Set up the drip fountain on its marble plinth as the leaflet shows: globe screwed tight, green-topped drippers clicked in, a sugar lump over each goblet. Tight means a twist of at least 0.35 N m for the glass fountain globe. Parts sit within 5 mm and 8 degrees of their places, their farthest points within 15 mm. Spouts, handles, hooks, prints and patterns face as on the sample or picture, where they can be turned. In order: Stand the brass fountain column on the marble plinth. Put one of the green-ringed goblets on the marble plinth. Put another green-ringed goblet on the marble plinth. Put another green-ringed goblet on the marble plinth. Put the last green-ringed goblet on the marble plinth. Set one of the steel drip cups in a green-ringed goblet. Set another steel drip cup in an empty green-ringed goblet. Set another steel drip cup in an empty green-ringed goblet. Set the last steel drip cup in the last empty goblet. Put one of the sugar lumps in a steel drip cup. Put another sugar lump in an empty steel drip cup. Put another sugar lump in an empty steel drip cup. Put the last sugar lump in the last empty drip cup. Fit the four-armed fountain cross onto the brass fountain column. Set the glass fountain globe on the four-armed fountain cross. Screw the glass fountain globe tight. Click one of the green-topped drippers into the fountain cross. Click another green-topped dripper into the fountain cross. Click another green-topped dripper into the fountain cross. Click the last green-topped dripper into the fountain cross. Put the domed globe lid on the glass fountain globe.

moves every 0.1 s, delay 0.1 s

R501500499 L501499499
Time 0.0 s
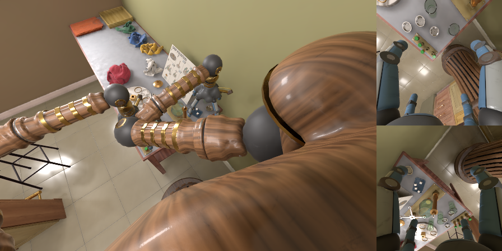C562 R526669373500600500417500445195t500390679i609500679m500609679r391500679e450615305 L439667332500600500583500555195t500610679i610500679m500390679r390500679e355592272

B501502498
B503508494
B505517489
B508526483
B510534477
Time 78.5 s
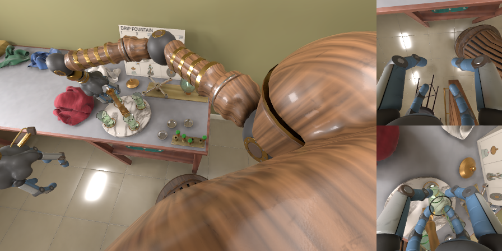C562 R390659389518594530597479508049t500465678i533500678m500534678r465500679e481577368 L368639275500600500583500555090t500555679i555500679m500445679r445500679e339558175

R502501501498501502500
R502503501496501503500
R503504501496500503500m499482492r522499489
R502505500497499502500
R502506500
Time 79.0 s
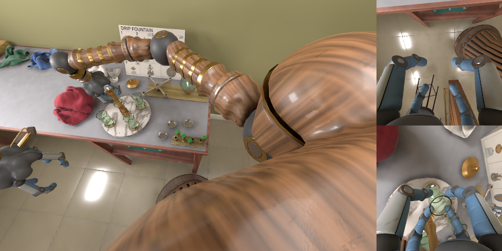C562 R390662389515596525598482509049t500465678i533500679m500534678r465499678e483579370 L368639275500600500583500555090t500555679i555500679m500445679r445500679e339558175

R502506500
R501503499
hold
hold
R501499500
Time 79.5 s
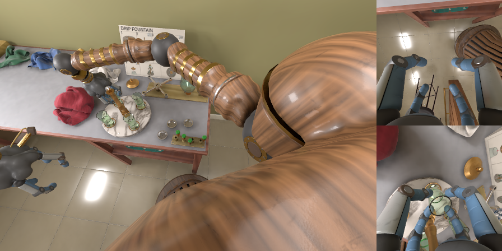C562 R390664390515596525598483509049t500465678i533500679m500534678r465499678e483580370 L368639275500600500583500555090t500555679i555500679m500445679r445500679e339558176

hold
hold
hold
R502498499
hold
hold
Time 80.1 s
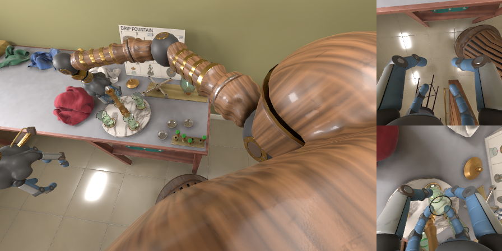C562 R390663390515596525598483510049t500465678i534500679m500534678r465499678e483579370 L368639275500600500583500555090t500555679i555500679m500445679r445500679e339558175

R501499500
Rm499484493r521499491
R502500499t500507497i491500497m500492497r510500496
R503501499t500499500i500500501m500500501r500500501
R503502500i501500500m500501500r499500500
Rt500498500i502500500m500502500r499500500
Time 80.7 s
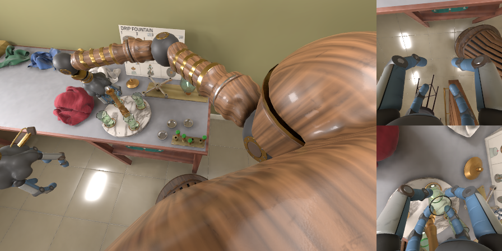C562 R390663390514596525598483510051t500464679i534500679m500535679r464499679e483580370 L368639275500600500583500555090t500555679i555500679m500445679r445500679e339558176

Ri502500499m500502499r498500499
Rt500497500i503500500m500503500r497500500
Rt500491500i510500500m500509500r490500500
Rt500492500r492501500
hold
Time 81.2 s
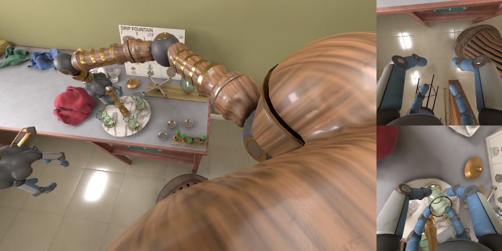C562 R390664390515596525598483510063t500458679i541500679m500540678r458499679e484580370 L368639275500600500583500555090t500555679i555500679m500445679r445500679e339558175

hold
R501492499
R501482499
R502469500
R502456501499500500500m500501500
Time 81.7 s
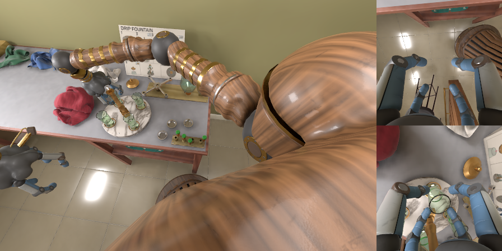C562 R390659389514596525598483510071t500454679i546500679m500545678r454500678e484576371 L368639275500600500583500555090t500555679i555500679m500445679r445500679e339558175

R504449502498499500500
R506446504498497500500
R512450509497496500500
R519455514497497500500
R528470517497497500500
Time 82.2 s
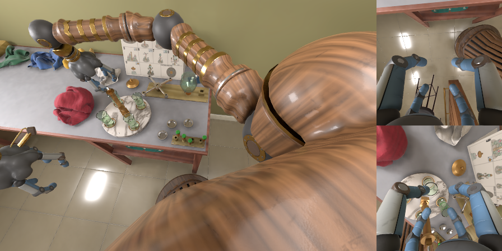C562 R393632393513597522598484515072t500454679i546500679m500546678r454500678e491562376 L368639275500600500583500555090t500555679i555500679m500445679r445500679e339558176

R538487516497497501500e534500518
R545503511497497501500e541511519
R549515504497497500500
R549521496496496500500
R548523490496496500500
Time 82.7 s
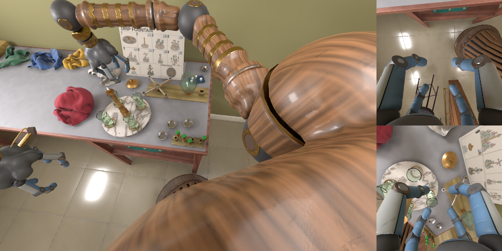C562 R415631398510598518597486522072t500454679i546500679m500546678r454500678e516566386 L368640275500600500583500555090t500555679i555500679m500445679r445500679e339558175

R547523485496496501500
R547523482497496501500
R547523480496496500500
R546521478496496500500
R545520476496496500500
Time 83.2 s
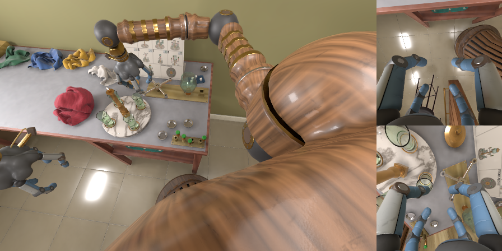C562 R440644388507599513595490531072t500454679i546500679m500546678r454500678e542575389 L368640275500600500583500555090t500555679i555500679m500445679r445500679e339558175

R545519475496496501500e542519497
R545519475496496501500e543519495
R545518475496496500500e542517493
R545517474497497500500e541515491
R545517474497497501500e542515488
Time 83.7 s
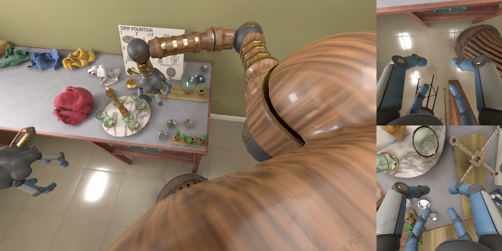C562 R464654374504600507592493539072t500454679i546500679m500546678r454500678e567583386 L367639275500600500583500555090t500555679i555500679m500445679r445500679e339558175

R545517475497496501500
R545518475497496500500
R544519475497497500500
R543520476497497501500
R540523479497497501500e541512477
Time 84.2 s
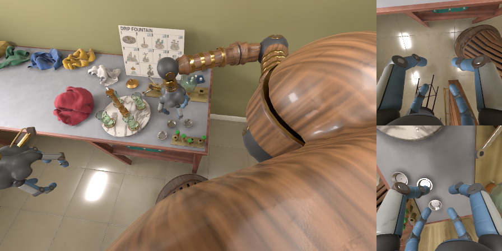C562 R488664361501600503589497545072t500454679i546500679m500546678r454500678e592589376 L367639275500600500583500555090t500555679i555500679m500445679r445500679e338558175

R536525482498498500500e535513478
R525523487498498500500
R513519494
R505512498
R502505499
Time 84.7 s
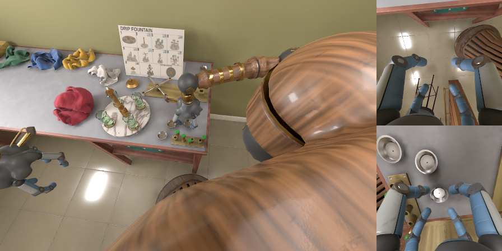C562 R501676354500600500588500548072t500454679i546500679m500546678r454500678e603594369 L367639275500600500583500555090t500555679i555500679m500445679r445500679e338558176

R501500499500500500500
R501499499
hold
hold
hold
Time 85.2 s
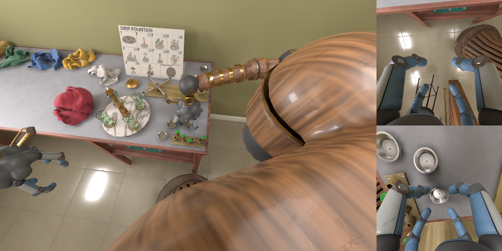C562 R502677353500600500588500548072t500454679i546500679m500546678r454500678e604594368 L367639275500600500583500555090t500555679i555500679m500445679r445500679e338558175

hold
hold
R500500499
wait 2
R500501500
R500508500
R499515500
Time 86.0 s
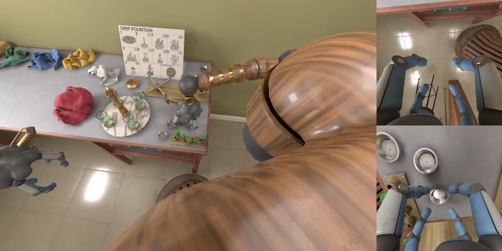C562 R501678354500600500588500548072t500454679i546500679m500546678r454500678e603594368 L367639275500600500583500555090t500555679i555500679m500445679r445500679e338558176

R499516500500499501500
R500512500
R502506500500500500500
R501501499
hold
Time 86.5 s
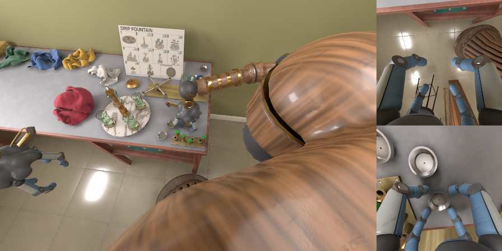C562 R501684354500600500587500549072t500454679i546500679m500546678r454500678e603597368 L367639275500600500583500555090t500555679i555500679m500445679r445500679e338558175

hold
R501500500t500502500i497500499m500498500r502500500
Rt500504500i495500499m500496500r504500500
Rt500504500i495500500
Rt500504500i496500500m500496500r504500500
Rt500504500i496500500m500496500r504500500
Rt500504500i496500500m500496500r504500500
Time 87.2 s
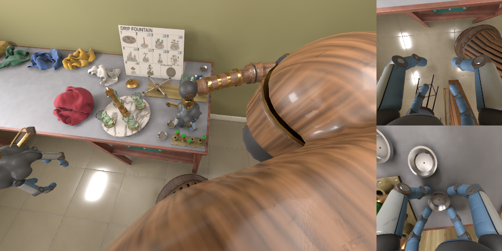C562 R501684354500600500587500549063t500459679i541500679m500542678r458500678e603597368 L367639275500600500583500555090t500555679i555500679m500445679r445500679e338558175

Rt500504500i496500500m500496500r504500500
Rt500504500i496500500m500496500r504500500
Rt500504500i496500500m500496500r504500500
R500498499t500501500i496500500m500496500r504500500
R500492499t500502499i497500499m500497499r503500499e500500500
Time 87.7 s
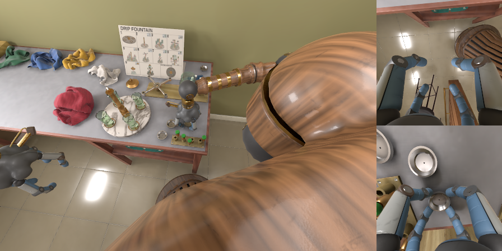C562 R501684354500600500587500549053t500464679i536500679m500537679r463500679e603597368 L367639275500600500583500555090t500555679i555500679m500445679r445500679e338558175

R498484500500501500500t500505498i493500497m500493497r507500497
R489474505500503500500t500508497i489500495m500489495r511500495
R479467509500504500500
R468467513500505500500t500507497
R461471515500506500500e460495522
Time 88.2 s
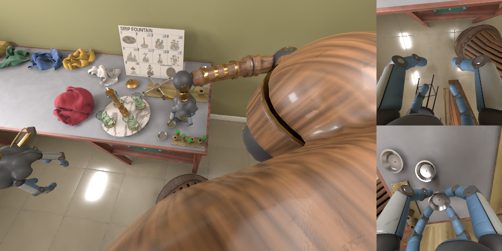C562 R492670358500600500590500544051t500465678i535500678m500536678r464500678e594593374 L367639275500600500583500555090t500555679i555500679m500445679r445500679e338558176

R458475516500506500500e456496521
R457477517500507500500e455495519
R456478518501507500500e455494517
R456480518501507501500
R456481518501507501500
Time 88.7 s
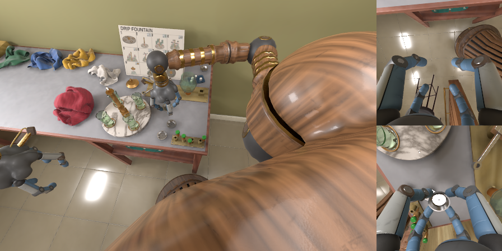C562 R468658368500600500595500531051t500465678i535500678m500536678r464500678e571589384 L367639275500600500583500555090t500555679i555500679m500445679r445500679e338558175

R456482519501506500500
R455483519501506501500
R454485518500507501500
R454487519500507501500
R455490519501506501500e456494501
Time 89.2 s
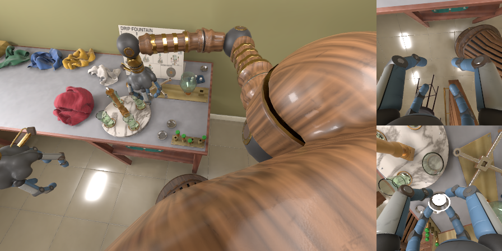C562 R442649378501600499598499519051t500465678i535500678m500536678r464500678e545583388 L368639275500600500583500555090t500555679i555500679m500445679r445500679e339558175

R460497517501505501500e459500498
R467505514501504501500
R480511509501503501500
R492514504
R500509502
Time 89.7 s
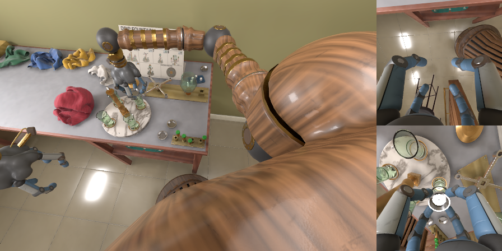C562 R426652385501600499599499512051t500465678i535500678m500536678r464500678e531584387 L368640275500600500583500555090t500555679i555500679m500445679r445500679e339558175

R502502500501500501500
hold
hold
hold
hold
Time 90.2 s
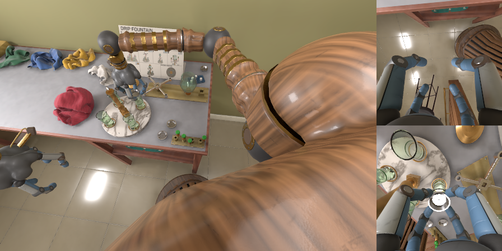C562 R426653385500600500599500512051t500465678i535500678m500536678r464500678e531584387 L368640275500600500583500555090t500555679i555500679m500445679r445500679e339558175

hold
Ri489501495m499490496r510499496
hold
R502499500
R503499500
hold
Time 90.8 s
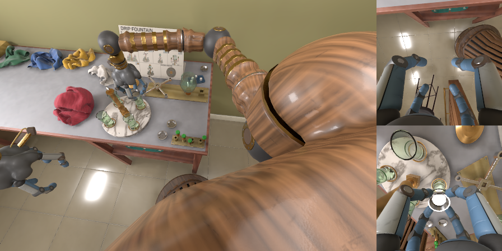C562 R426653385500600500599500512051t500465678i535500678m500536678r464500678e531584387 L368640275500600500583500555090t500555679i555500679m500445679r445500679e339558175

hold
hold
R500503500
R500507500i490500496
R501508500499500500500
R501507500
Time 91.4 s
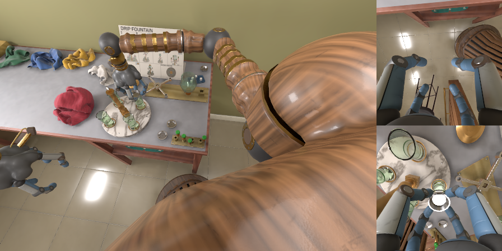C562 R426656385500600500599500512051t500465678i535500678m500536678r464500678e531585387 L368640275500600500583500555090t500555679i555500679m500445679r445500679e339558175

R501507499
R501506499
R502503499
hold
hold
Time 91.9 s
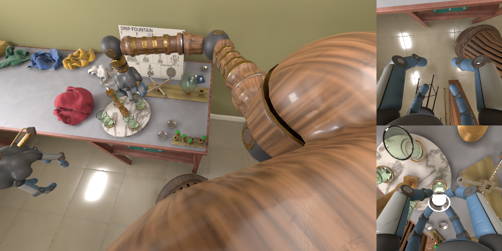C562 R426658385500600499599500512051t500465678i535500678m500536678r464500678e531587387 L368640275500600500583500555090t500555679i555500679m500445679r445500679e339558175

hold
R501499500
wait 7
Rt500505498i493500497m500493497r507500497
R502501499t500501499i498500499m500498499r502500499
Rt500499500i501500500m500501500r499500500
Rt500498500i501500500m500501500r499500500
R501500500t500498500i502500500m500502500r498500500
Rt500497500i502500500m500502500r498500500
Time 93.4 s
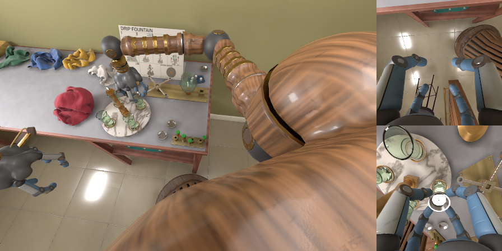C562 R426658385500600499599500512055t500463678i536500678m500537678r462500678e531587387 L368640275500600500583500555090t500555679i555500679m500445679r445500679e339558175

Rt500494500i507500500m500507500r493500500
Rt500493500i508500500m500507500
Ri507500501m500506501
hold
R502498500t500499501r498500501
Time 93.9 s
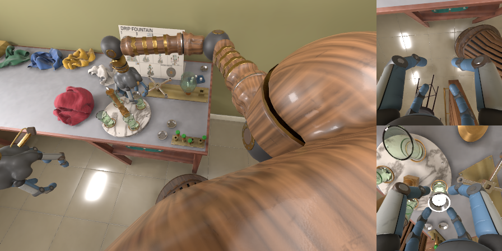C562 R426658385500600499599500512070t500455678i545500679m500545679r455500678e531587387 L368639275500600500583500555090t500555679i555500679m500445679r445500679e339558175

R502491500
R502481499
R504470498
R508464496
R516469490
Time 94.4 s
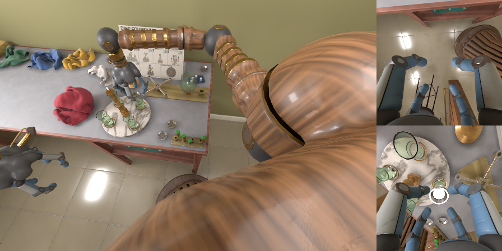C562 R428646384500600499599500512071t500455679i545500679m500545679r454500679e532580388 L368640275500600500583500555090t500555679i555500679m500445679r445500679e339558175

R525481485
R534495479500500500500
R539507476e531514499
R540515475
R539520475
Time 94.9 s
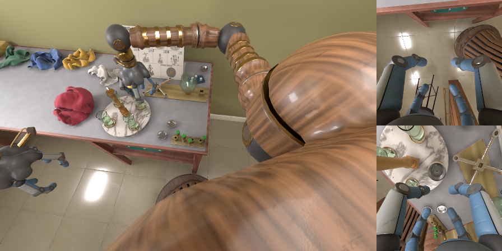C562 R445645373499600500599501512071t500455679i545500679m500545679r454500679e548583388 L368639275500600500583500555090t500555679i555500679m500445679r445500679e339558175

R538522476
R537524476
R536526477
R535527478500500500500
R534529479
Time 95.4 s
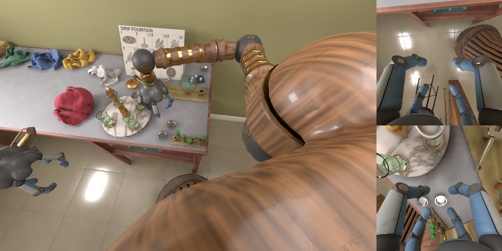C562 R464659360499600501599501512071t500455679i545500679m500545679r454500679e566592384 L367640275500600500583500555090t500555679i555500679m500445679r445500679e339558175

R532531480e525521487
R526532483
R519530488
R511524493
R505517497
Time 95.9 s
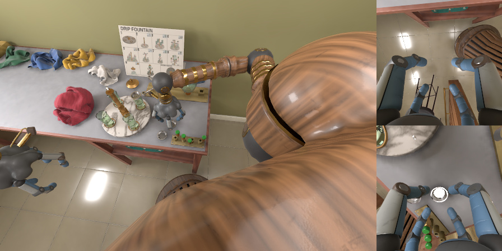C562 R476675352499600500599501512071t500455679i545500679m500545679r454500679e577601378 L367639275500600500583500555090t500555679i555500679m500445679r445500679e338558175

R502508499
hold
hold
hold
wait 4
R501508500
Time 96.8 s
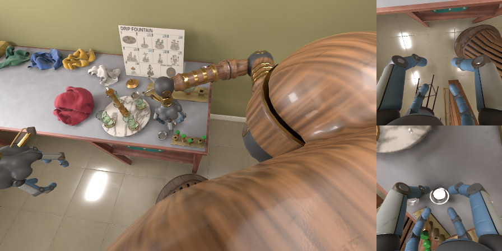C562 R476677352500600500599500512071t500455679i545500679m500545679r454500679e578602378 L367640275500600500583500555090t500555679i555500679m500445679r445500679e338558175

R501516501500501499500
R501516500
R501512499
R501506500
R501502500
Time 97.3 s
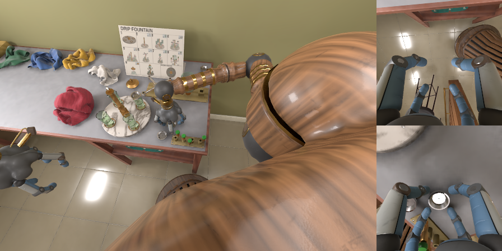C562 R477684352501600500599499511071t500455679i545500679m500545679r454500679e577604377 L367640275500600500583500555090t500555679i555500679m500445679r445500679e338558175

hold
hold
R501499499
Re501505498
hold
hold
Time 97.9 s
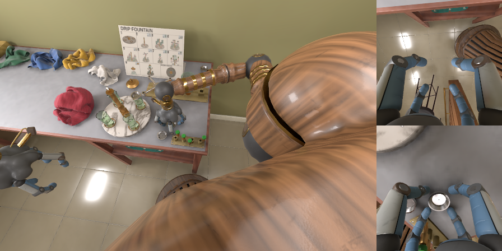C562 R476684352501600500599499511071t500455679i545500679m500545679r454500679e577606376 L367640275500600500583500555090t500555679i555500679m500445679r445500679e338558175

Rt500506500i495500500m500495500r506500500
hold
Rt500506500i495500500m500494500r506500500
Rt500506500i494500500m500494500r506500500
Rt500506500i495500500m500494500r506500500
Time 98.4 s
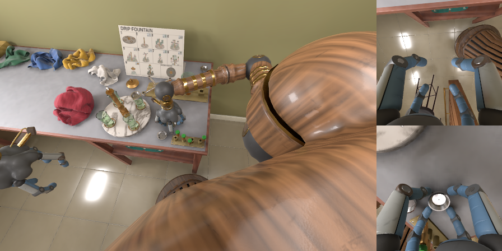C562 R476684353501600500599499511059t500461679i540500679m500540679r460500679e577606376 L367639275500600500583500555090t500555679i555500679m500445679r445500679e338558175

Rt500506500i494500500m500494500r506500500
Rt500501500i494500500m500499500r503500500
R501499500t500503499i497500499m500496499r504500499
R501492499t500506497i494500497m500491496r508500496
R499483498t500510496i490500495m500487495r513500495
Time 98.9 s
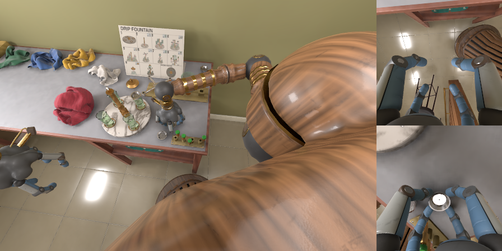C562 R476683352501600500599499511053t500465680i536500679m500538680r463500680e577605377 L367639275500600500583500555090t500555679i555500679m500445679r445500679e338558175

R491472494t500510496i488500495m500485494r514500494
R482464489i488500495
R472464483
R465469480
R459473479e447496510
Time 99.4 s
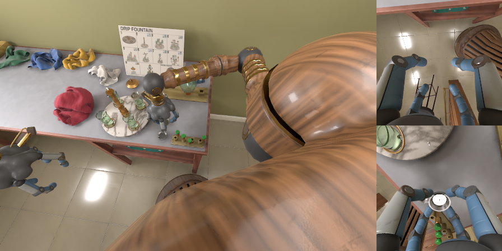C562 R464666346501600500599499511051t500466679i535500679m500537679r464500679e561599383 L367639275500600500583500555090t500555679i555500679m500445679r445500679e338558176

R456476479e444498506
R455479481500499501500
R455480484
R454481487
R452482490
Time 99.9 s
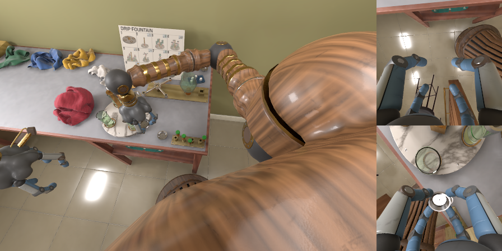C562 R439654336501600500599499512051t500466679i535500679m500537679r464500679e530595384 L368640275500600500583500555090t500555679i555500679m500445679r445500679e339558175

R451482493
R451483496e453490491
R451484502
R452484507
R453486512
